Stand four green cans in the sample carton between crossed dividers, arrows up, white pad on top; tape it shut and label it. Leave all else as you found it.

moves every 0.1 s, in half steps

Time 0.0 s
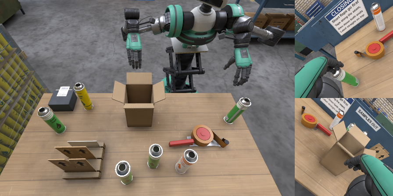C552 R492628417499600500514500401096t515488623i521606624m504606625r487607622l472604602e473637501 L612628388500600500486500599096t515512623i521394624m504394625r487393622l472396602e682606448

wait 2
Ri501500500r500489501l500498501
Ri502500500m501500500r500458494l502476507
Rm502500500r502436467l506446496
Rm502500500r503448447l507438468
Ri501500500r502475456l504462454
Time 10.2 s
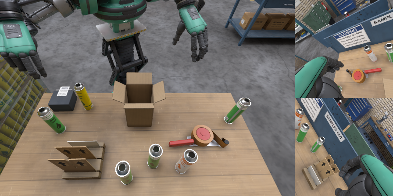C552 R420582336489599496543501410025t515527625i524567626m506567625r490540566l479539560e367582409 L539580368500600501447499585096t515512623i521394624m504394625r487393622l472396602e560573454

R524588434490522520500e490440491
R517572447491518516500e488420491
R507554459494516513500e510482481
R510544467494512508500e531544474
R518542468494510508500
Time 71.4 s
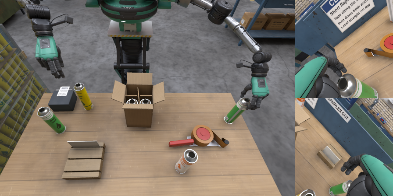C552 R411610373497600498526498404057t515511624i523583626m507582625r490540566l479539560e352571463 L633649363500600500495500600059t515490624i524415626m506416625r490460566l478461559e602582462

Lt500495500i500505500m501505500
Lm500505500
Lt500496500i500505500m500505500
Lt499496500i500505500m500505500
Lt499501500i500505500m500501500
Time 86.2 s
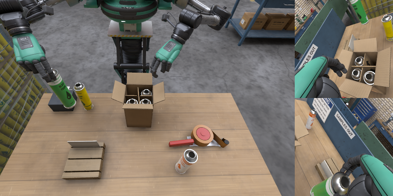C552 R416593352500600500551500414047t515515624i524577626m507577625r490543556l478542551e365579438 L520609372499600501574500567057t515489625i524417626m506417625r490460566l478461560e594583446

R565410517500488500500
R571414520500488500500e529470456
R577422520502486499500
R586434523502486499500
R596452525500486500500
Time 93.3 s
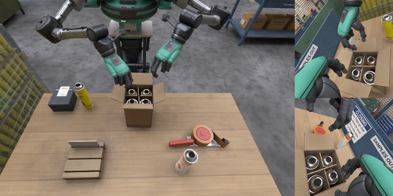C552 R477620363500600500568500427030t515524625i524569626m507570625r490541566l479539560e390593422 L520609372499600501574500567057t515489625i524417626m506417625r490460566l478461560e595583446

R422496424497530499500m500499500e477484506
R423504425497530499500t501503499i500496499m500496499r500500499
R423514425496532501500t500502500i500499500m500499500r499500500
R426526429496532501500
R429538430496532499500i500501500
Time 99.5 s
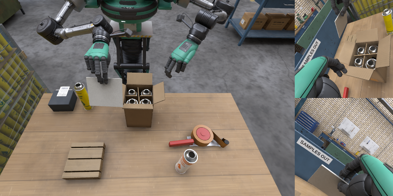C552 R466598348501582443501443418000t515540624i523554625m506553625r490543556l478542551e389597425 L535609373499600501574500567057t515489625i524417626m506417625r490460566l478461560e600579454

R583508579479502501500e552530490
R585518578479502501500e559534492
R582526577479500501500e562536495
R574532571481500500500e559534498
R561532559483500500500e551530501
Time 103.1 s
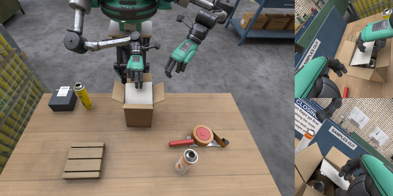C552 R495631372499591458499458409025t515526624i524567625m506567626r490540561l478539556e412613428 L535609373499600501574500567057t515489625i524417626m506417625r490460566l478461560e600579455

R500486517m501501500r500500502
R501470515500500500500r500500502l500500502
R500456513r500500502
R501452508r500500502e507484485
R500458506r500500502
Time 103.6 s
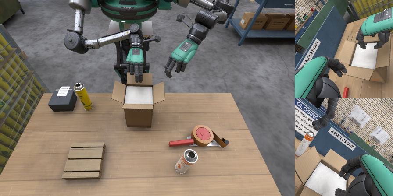C552 R495623376500591459499459409026t515526624i524567626m507568626r490540565l478539560e413612426 L535609373499600501574500567057t515489625i524417626m506417625r490460566l478461560e600579455

R499468504
R499478503
R501486502
R501492502
hold
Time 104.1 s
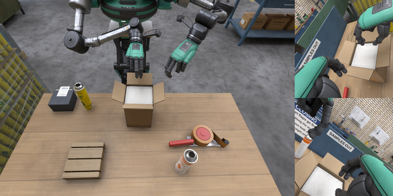C552 R495618377500591459499459409026t515526624i524567626m507568626r490540566l478539560e414610425 L535609373499600501574500567057t515489625i524417626m506417625r490460566l478461560e600579455

hold
hold
R481500494504498492500t500505500i500495500m500494500 L501506497502494506500t500495500i500505500m500505500
R460500489507496483500 L504512494507488513500
R437500484510496475500t500505500i500494500m500494500 L506520492509480520500i500505500m500505500
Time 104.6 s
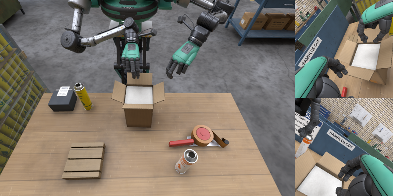C552 R490618375507592462498462407018t515530624i524563626m507563626r490540566l478539560e409611426 L535610372494600504570502571049t515486625i524422626m506421626r490460566l478461560e600579455

R425500480513494470500t500505500i500494500m500494500 L507524489511476526500t500496500i500505500m500505500
R420500477513494466500t500505500i500494500m500494500e397492549 L507530489512476528500t500496500i500506500m500505500
R420500477513494466500t500505500i500494500m500494500 L509530488512476528500t500496500i500506500m500505500
R421498479513494466500t500505500i500494500m500494500 L509528490514474527500t500496500i500506500m500505500
R421500479513492466500t500505500i500494500m500494500 L509528490514474527500t500495500i500506500m500505500
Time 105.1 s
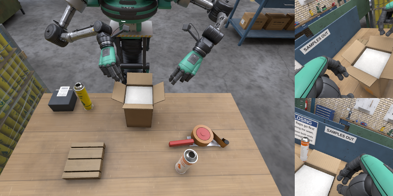C552 R472618370535590475495475403002t515537625i524554626m507554626r490540566l478539560e384609439 L536618369469594510551508586036t516480625i524430626m506429626r490460566l478461560e601580460

R421500479513492466500t500505500 L507528491512474528500i500506500m500506500
R420502477513494466500t500505499i500497499 L509530488512474528500t499495500i500506500m500506500
R425506480513494466500i499497499m499497499 L509530490512476528500t499495500i500506500m500506500
R434516481513494466500t501508497i499495498m499495497r500500498l501500498 L509530490512476528500t500495500i500506500m500506500
R450532486513492466500i499496499m499496498r500500497 L507532491512474528500t500494500i500506500m500506500
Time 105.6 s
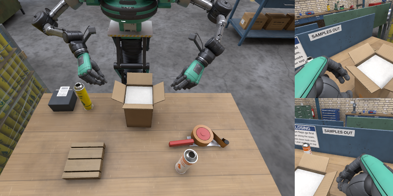C552 R455620365562578489496489401000t515542624i524550625m506550625r490540565l479539559e366600453 L538625367444583509529509595020t515473625i524439626m506438626r490460566l478461560e602582463

R466546489514494467500t500504499i499498499m500498499r500500497l501500497 L507532491514474527500t500494500i500507500m500506500
R481552494513494470500r500500497l500500497 L507532491514476527500t500494500i500507500m500506500
R492548496510496475500 L507528491512476528500t500494500i500507500m500506500
R498540501507498483500r500501498l500501498 L506526494511478524500t500494499i500505499m500506499
R500528500504498488500 L505522496509482518500t500494499m500505499
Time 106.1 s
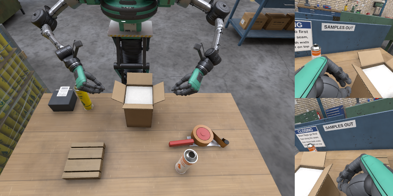C552 R452631364577564498499499400000t515541624i523550625m506550625r490540561l479540555e364599457 L539632365426567504507503600001t515464624i524449626m506447625r490460566l478461560e602586466

R500518500 L503516497507488514500t500495500
R500510500503500497500 L503510497504490511500t500496500m500502500
R501504502501500497500 L501506497t500496500
L500504500501496502500t500498499i499501500
Lt500494498i499504499m500503499r500500499l501500499
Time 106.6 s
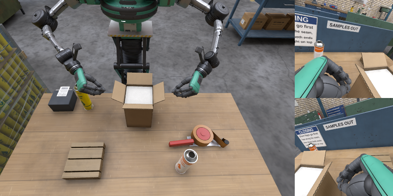C552 R452633364579561500499500400000t515541624i523550625m506550625r490541561l479540555e364600458 L539634364421562500501500600000t515460624i524449625m507449625r490460566l478461560e601587467

Lt501489496i498506498m499506497r500500497l501500497
hold
Lt500497499i499501499m500501499r500500497l501500497
Lr500500497l501500497
R511502500 L489502500l500499498
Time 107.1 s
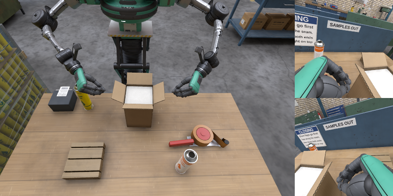C552 R452633364579562499499500400000t515541624i523550625m506550625r490541561l479540555e364600458 L539634364422562500501500600000t515459624i523450625m507450625r490460562l479461555e601587467

R530510500e512514487 L469510502501500502500r500499498e497502491
R547516500500498500500 L453516504i500502500
R552516498 L450518503
R546506499 L455508503
R538490499 L463490504
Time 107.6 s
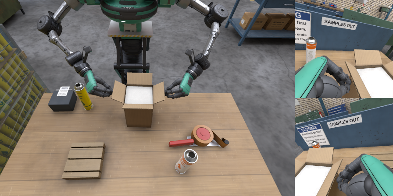C552 R463635364579562500500500400000t515541624i523550625m506550625r490541561l479540555e369606454 L528637365421561501501500600000t515459624i524450625m507450625r490459560l479460555e600589464

R530476500 L473472503
R525466500 L475466502
R526466501 L473468501
R532468499 L468470501
R536476500 L465474502
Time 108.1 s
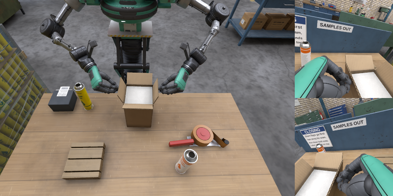C552 R470628364579562500500500400000t515541624i523550625m506550625r490541561l479540555e373608451 L521629365421561500500500600000t515459624i524450625m507450625r490459560l479460555e600587462

R540482501 L460482501
R543490502 L458490502
R544496499 L456498501
R542506500 L456506503
R540514501 L458512502
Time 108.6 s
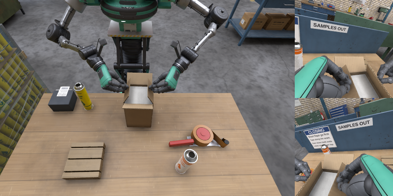C552 R480627364579562500500500400000t515541624i523550625m506550625r490541561l479540555e380613447 L510628365421561500501500600000t515459624i524450625m507450625r490459560l479460555e598589458

R539520501 L462520501
R536524500t501506498i500497499m500497498 L464526500
R532530501t502511496i499495498m500495498r500501499 L469532502t501492497i499504498m499503499
R528538501t502514494i498493497m499494497r500501498l500501498 L473536503t502487495i498506497m499505498r500499499l500499499
R520534502t501513495i498494498r500501497 L482532502t502487495r500499498l500499498
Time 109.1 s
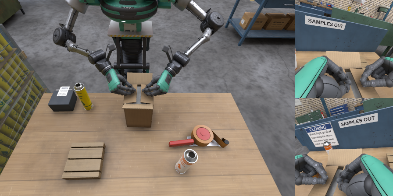C552 R488634364579562500500500400000t515543624i524550625m506549624r490542559l479541554e387617446 L503635365421561500501500600000t515458623i523451625m506451624r490459560l479460554e594595455

R511522500l500501498 L489520500r500499497
Rr500501498l500501498 Ll500499498
Rr499501498 L500504500r499499498
Rt501504499i499498499m501499500r499501498l500501498 Lt501491497i499504498m500503499r499499498l500499498
Rt501502499i500499499m501500500r500500499l501500500 Lt500498500i500501500m500500501
Rt501502499r500500502l501499502 Lt500499500m500499501r500500501l501500501
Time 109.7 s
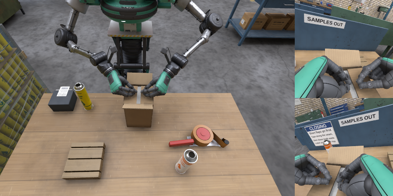C552 R489635365579562500500500400000t515541624i524550625m506549625r490543556l478542551e389618447 L502636365421561500501500600000t515459624i524450625m506451624r490457556l478458551e593597455

R497498499i500499500r500499503 L502500499t500498499i500501500r500501502l501501502
R491486499m499500500r500499503l500499502 L510488499r500501503l501501503
R480472498l500499502 L519472500l500501502
R470456498i499498499r500500501e468474494 L532454499r500500502
R460446501501498502500m500499499r500500501 L542444498
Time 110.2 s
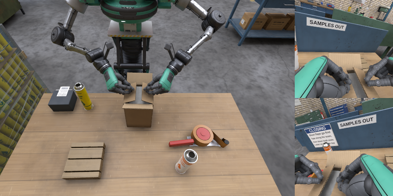C552 R485629364579562500500500400000t515541624i524550625m505550625r490542560l478540554e385616446 L506630365421561500500500600000t515459624i524450625m506450625r490459560l478459554e595593456

R448440508498494505500 L552442497497508497500t500506501i501493501m501492501r500500502l501500502
R441444519493490511500 L551450495493516492500t500522502i503477503m501477502r500502503l500500502
R456460531490484519500 L530464494488524489500t500531501i502466501m500467501r500502504l501502503
R479478541487480524500m500498500 L504480492485530486500t500527500i499476500m500476500l501502503
R494488544486478526500 L487494492484532484500t500516499i498484498m500484499r500500502l501501503
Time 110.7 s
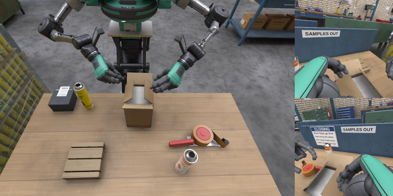C552 R474619371569572503512493401000t515541624i524550625m506550625r490541560l478540555e374606447 L514621364427568508519508598054t515489625i525419627m506419626r490461564l479461558e598588457

R501490544486476526500 L482498491484532484500i498493498m500493499r500500502
R501492546486476526500 L480498492484532484500
R501492546485476529500t500504499 L480498492484534484500r500499501l500500501
R502494548485478529500 L480496492483534483500e477504464
R501492546484478527500 L483498493483532483500
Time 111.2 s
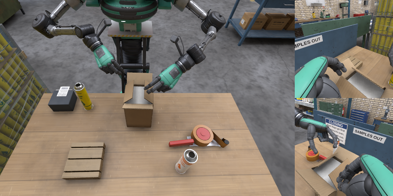C552 R473618383549587504534485407000t515541624i524550625m506549625r490541560l478540555e370600446 L510621362442580517548516587064t515493624i524414625m506414625r490460566l479461560e592591448

R501494546486476526500 L483498493484532484500
R503494545486476526500 L481500494484532484500
R506496542487476528500 L481498494484532484500
R511500536485478529500 L481496494484532484500
R516506533484478527500 L481498494484532484500
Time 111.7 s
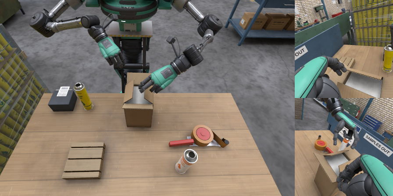C552 R474618393526597498555484418000t515541624i524550625m506550625r490541560l478540555e370597444 L506621361459589520572518567064t515493624i524414625m506414625r490460566l479461560e586592439

R519510529484478527500 L481498494484532484500
R522514526486476526500 L481498494484532484500
R526518520487476528500 L481498494483532483500
R531524517485476529500 L480498497481532483500
R534528513484478527500 L480498497482532485500
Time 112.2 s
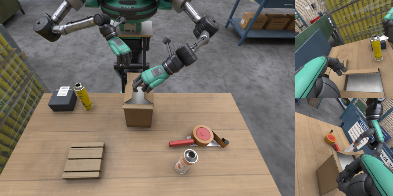C552 R479623398504599488574489433000t515541624i524550625m506550625r490541560l478540555e377599436 L501621359477596515590515541064t515493624i524414625m506414625r490460566l479461560e578591431

R536530511484478527500 L482498496484532484500
R536530511486478526500 L482498496484534484500
R532526508487480524500 L482498496484534484500
R525522506490484519500 L482500496484532484500
R518516504492488513500 L482498498486526486500
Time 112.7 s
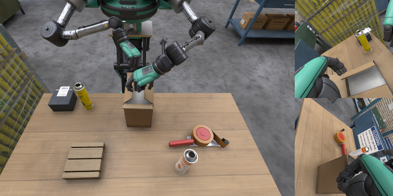C552 R486630400487596476585498447000t515541624i524550625m506550625r490541560l478540555e388602429 L498621357494600506599505512064t515493624i524414625m506414625r490460566l479461560e570588423

R514510504494492508500 L487498498488522489500
R510506503496496506500 L491498499491516493500
L493498498494512494500
R501502502
R501500502500498500500 L496500501499504498500
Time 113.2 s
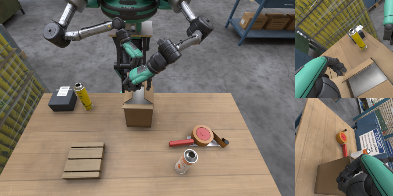C552 R488631400484595473586500450000t515541624i524550625m506550625r490541560l478540555e391602427 L496621357500600501600500501064t515493624i524414625m506414625r490460566l479461560e567586421

hold
hold
R500500500
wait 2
R501508496500502500500 L501522497498502501500e503502501
R502516489500504500500 L501544497498504501500
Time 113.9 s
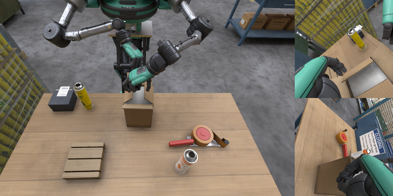C552 R488632399484595473586500450000t515541624i524550625m506550625r490541560l478540555e391603427 L496624357500600500600500499064t515493624i524414625m506414625r490460566l479461560e566586421

R503518480 L501552497
R503508471500502500500 L499546498
R503496467498502501500e504488488 L500542500
R503486465497502503500 L500542500
R502478470493500505500 L502540499
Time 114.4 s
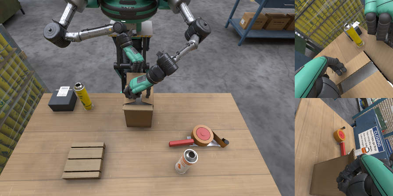C552 R489632393482594472586500448000t515541624i524550625m506549625r490541560l478540555e393601425 L496634356500600500600500498064t514493624i524414625m506414625r490460566l479461560e565590422

R505472471489500506500 L502536499
R506472470486500509500 L502524499
R508476463484500510500 Lt501501500
R506486458484500510500
R507494455484500510500
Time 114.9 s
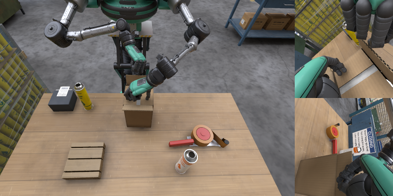C552 R490626384476589460586500448000t515541624i524550625m506549625r490541560l478540555e397598421 L496637356500600500600500498063t515492624i524414625m506414625r490460566l479461560e565591422

R508504457482500510500
R511510458482500510500 Lt501502500
R509520461481500511500 Li499499501
R508526461481500513500
R505534466483500512500t501503499m500501500
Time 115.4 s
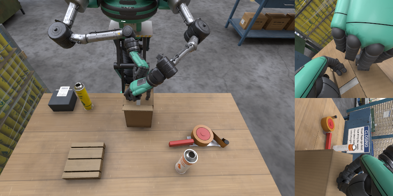C552 R492629374467578447585500448000t515541624i523548624m506549625r490541560l478540555e402598419 L496637356500600500600500498063t514492624i523414626m506414625r490460566l479461560e565591422

R503538471484500510500t500504499 L502506499t501498500i500502500m500503500
R497530480 L502492495t501495500i501503500m500505500
Rt502504499 L503474490m500505500
Ri501502501m500499500 L505460483t500495500i500504500m500505500
L504452482t500496500i500504500m500505500
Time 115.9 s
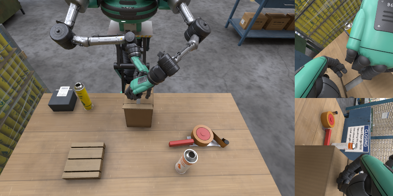C552 R492633370465574443585500448000t515540624i523548624m506549625r490541560l478540555e404599419 L497632354500600500600500498053t515487624i524418626m506420625r490460566l479461560e565590421

Rt501503498 L503454473t500496500i500504500m500505500
L502458459t500496500i500505500m500505500
L501464436500492500500t500496500i500505500m500505500
L499468420500482500500t500496500i500506500m500505500
L497484418500472500500t500496500i500506500m500505500
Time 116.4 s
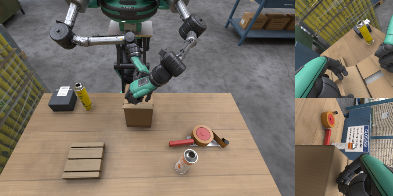C552 R492633370465574442585500448000t515540623i523548625m506549625r490541560l478540555e404599419 L497622340500600501600500506040t515481624i524425626m506428625r490460566l479461560e556583415

L496500427497468499500t500496500i500507500m500505500
L493524445497472499500t500496500i500507500m500505500
L493540462497480499500t500496500i500507500m500505500
L493550481500488500500t500496500i500507500m500505500
L494548494t500496500i500507500m500505500
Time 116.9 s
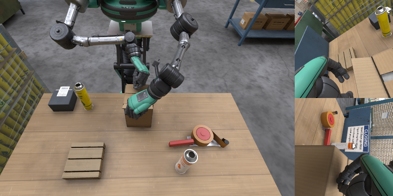C552 R492633370465574442585500448000t515540623i523548625m506549625r490541560l478540555e404599419 L496630330500600501597500524025t516476624i524436626m506435625r490460566l479461560e545580412

L496532501t499496500i500507499m500505500
L498514501t499495500i500507499m500505500
Lt500495500i500506500m500505500
Lt500495500i500505500m500505500
Lt500495500i500505500m500505500
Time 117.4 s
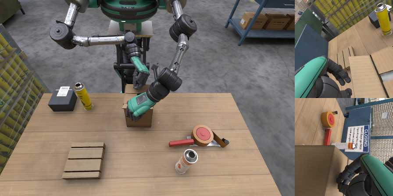C552 R492633370465574442585500448000t515540623i523548625m506549625r490541560l478540555e404599419 L495633330500600500597500524009t515469624i524445626m506443626r490460566l479461560e544582412

Lt500495500i500505500m500506500
Lt500495500m500506500
L500502500t500495500
L499512504t500495500e510502503
L500520511t500495500
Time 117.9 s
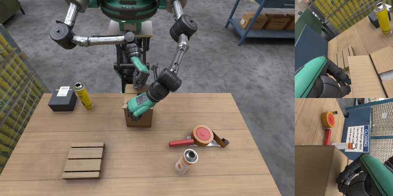C552 R492633370465574442585500448000t515540623i523548625m506549625r490541560l478540555e404599419 L495634331500600500597500524000t515461625i524450626m506450626r490460566l479461560e545582412

L502512525t500495500
L502498535t500495499i499503499m500502499
L503482539t501492497i499504498m500504498r500500498l500499498
L501476538t502491496i499505498m499505497r500500497l501500497
L503472537t502490496i499505498l501500497
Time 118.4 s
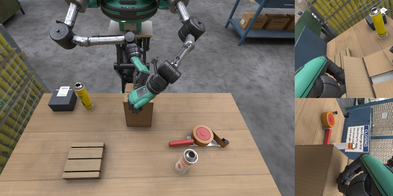C552 R492633370465574442585500448000t515540623i523548624m506549625r490541560l478540555e404599419 L496631339500600500597500524000t515458624i524451625m506450625r490460564l479461557e556586416

L503474537t502487495i498506497m499507496r500500497l501500497
L503478539r500500497
L508484540l500500498
L513492542r500500497l500500498
Ri501502500 L518500540i498506498l500499498
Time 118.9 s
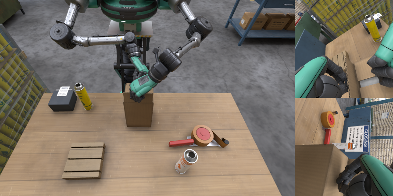C552 R492633370465574442586500448000t515540623i523548624m506549625r490541560l478540555e404599419 L497627349500600500597500524000t515457623i523450625m506450625r490460560l479461554e566587421

L522508539r500499497l500499498
L525516536l500499498e541504526
Rt500503499 L527524533r500499498
L525530529l500499499
L519536525r499499499l500499499
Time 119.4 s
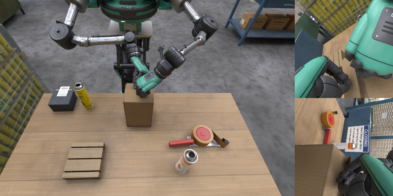C552 R492633370465574442585500448000t515540623i524549624m506549625r490541560l478540555e404599419 L503632357500600500597500524000t515457623i523450625m506450625r490459557l478459552e575589427

Ri500501501 L514538521t501492497i499505498m500504498r499499498l500499499
L508528512t501498499i500502499m500501499
R499502504 L503512503t501499499i500501499r500499501l501500501
R498490511 L504492492t501493498i499504499m500504499r500500503l501501502
R494472519e492486496 L505474483t502487496i498506498m499506497r500500502
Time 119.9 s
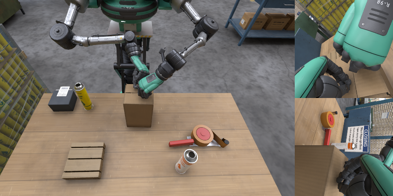C552 R492632371465574442586500448000t515540623i524549625m506549625r490541560l478540555e404599419 L505635359500600500597500524000t515458624i523450625m506450625r490458558l479459552e577591429

R488452526e485478495 L508452474l500501500
R476436530t500503500i500499500 L512442473m499506496r500499498l500499499
R454426527 L524440479t502488495m500506497
R436424523 L535444490l500499499
R452448513t500503499 L533452497
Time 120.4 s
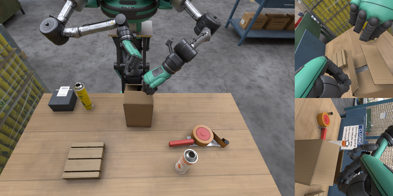C552 R482615377466574442586500448000t515541624i524550625m506549625r490541560l478540555e395593419 L510621354500600500597500524000t515457623i523450625m506450625r490457556l478458551e577585427

R479478507i499498499 L526466501i499507497
Rt500503499 L517480500t501492497i499505498m500504498r500499498l500500499
L512490498t501499499i500501499m500501499r500499499
Lr500500501l501501501
Rt500504499 L500498500t501499499r500501503l501501503
